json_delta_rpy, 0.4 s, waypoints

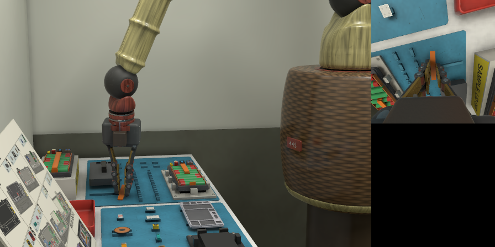R 601 -184 849, -4 -14 -99, 90 -43 3, 13. Base. Camera 1009 1130 1270, -40 -90 -18, -91 41 0

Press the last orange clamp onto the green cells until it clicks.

{"arm": {"position": {"x": -0.8, "y": -0.6, "z": 13.3}, "grip": 0.06}, "base": {"forward": 0.1, "left": 0.0, "turn_left": 0.0}}
